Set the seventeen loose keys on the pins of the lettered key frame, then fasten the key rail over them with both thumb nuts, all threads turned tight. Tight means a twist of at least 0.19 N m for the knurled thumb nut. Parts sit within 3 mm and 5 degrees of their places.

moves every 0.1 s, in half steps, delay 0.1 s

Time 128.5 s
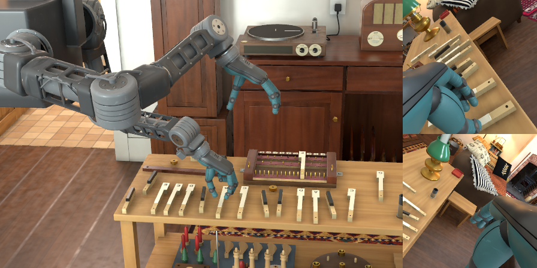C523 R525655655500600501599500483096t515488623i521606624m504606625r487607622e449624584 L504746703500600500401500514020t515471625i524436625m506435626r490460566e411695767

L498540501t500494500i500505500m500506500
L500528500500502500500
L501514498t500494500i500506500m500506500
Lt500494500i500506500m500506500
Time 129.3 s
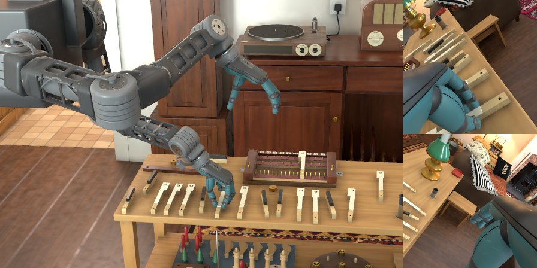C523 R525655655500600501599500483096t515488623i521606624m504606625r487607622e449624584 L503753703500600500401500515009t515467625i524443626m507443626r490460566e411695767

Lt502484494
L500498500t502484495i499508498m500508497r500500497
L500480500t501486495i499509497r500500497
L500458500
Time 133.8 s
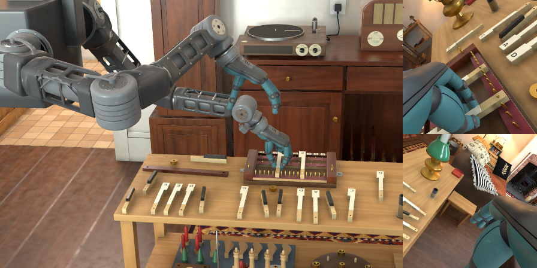C523 R525655655500600501599500483096t515488623i521606624m504606625r487607622e449624584 L553746754503600502401503515007t515465624i524442625m506442626r490457555e441683781

Lt500501500i500499500m500499500
Lt500503500i500497500m500497500
Lt500504500i500496500m500496500
hold
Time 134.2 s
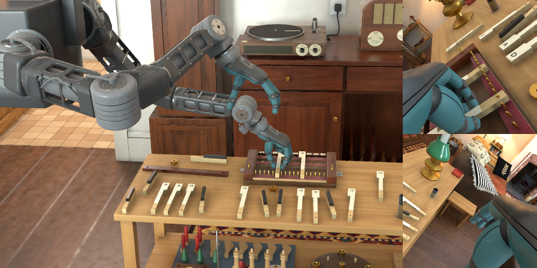C523 R525655655500600501599500483096t515488623i521606624m504606625r487607622e449624584 L553746753503600502401503515012t515467624i524440625m506440626r490457555e442683780

L500502500m500497500r500501503
Lr500501505
Lr500501505
Lr500501506
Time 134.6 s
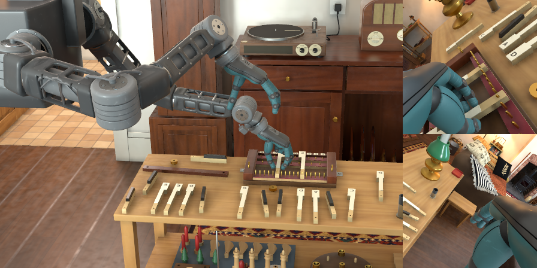C523 R525655655500600501599500483096t515488623i521606624m504606625r487607622e449624584 L553746753503600502401503515017t515470624i524438625m506437626r490458559e442683780

Lr500501505
Lr500501505
hold
L500496500
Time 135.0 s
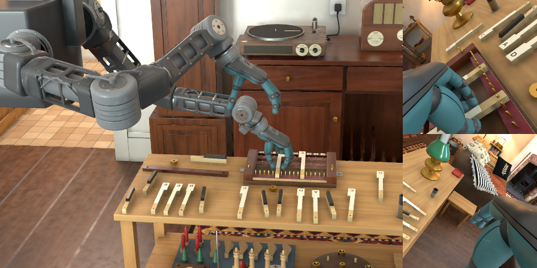C523 R525655655500600501599500483096t515488623i521606624m504606625r487607622e449624584 L553746753503600502401503515017t515470624i524438625m506437626r490460565e442683780

L500480500
L494460498t500501500i500498500m500499500
L474444489
L447444475i500498500e460506533
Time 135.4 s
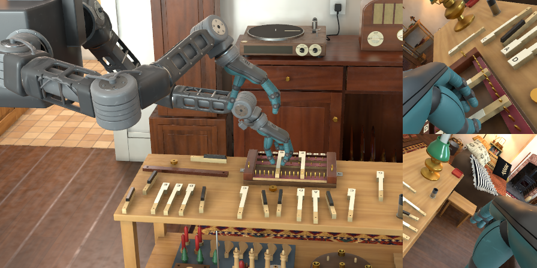C523 R525655655500600501599500483096t515488623i521606624m504606625r487607622e449624584 L552741753504600502401503515018t515470624i524437625m506436626r490460566e441682782

L420464460499502502500
L405484452
L400496448497500503500
L400500448
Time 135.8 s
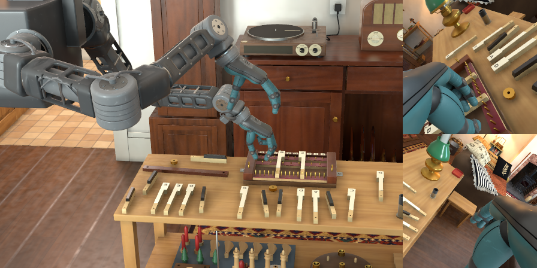C523 R525655655500600501599500483096t515488623i521606624m504606625r487607622e449624584 L535734745503600502401503516020t515471624i524435625m506436626r490460566e430685787

L400502450
L400502450499502502500
L400500450
L401500451499500502500
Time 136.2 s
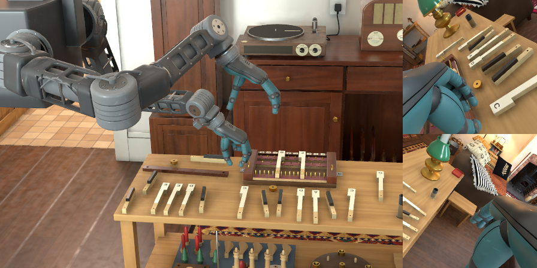C523 R525655655500600501599500483096t515488623i521606624m504606625r487607622e449624584 L514734735502600501401502516020t515471624i524435625m506436626r490460566e415688788

L400500450
L400500448497500503500
L401500451
L401500451
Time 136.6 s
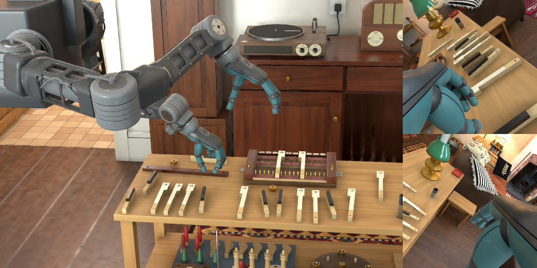C523 R525655655500600501599500483096t515488623i521606624m504606625r487607622e449624584 L494734724501600500401501516020t515471624i524435625m506436626r490460566e400690787

L400502450
L401506451499502502500
L411522455
L426538461499500502500e453490489
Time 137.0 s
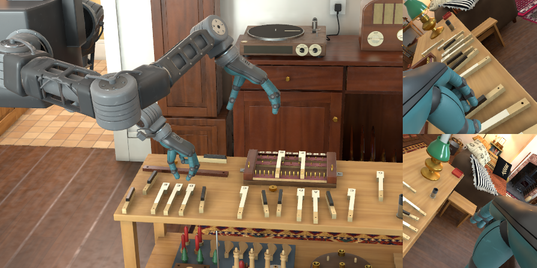C523 R525655655500600501599500483096t515488623i521606624m504606625r487607622e449624584 L473735714501600500401501517020t515471624i524435625m506436626r490460566e386689784

L452544477
L480540490
L496524499
hold
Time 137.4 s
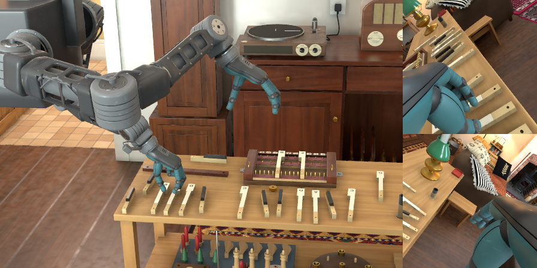C523 R525655655500600501599500483096t515488623i521606624m504606625r487607622e449624584 L464743710500600500401500516020t515471624i524435625m506436626r490460566e379687782

L500500500
L500500500
L500504500
L500520500
L498536499500502500500
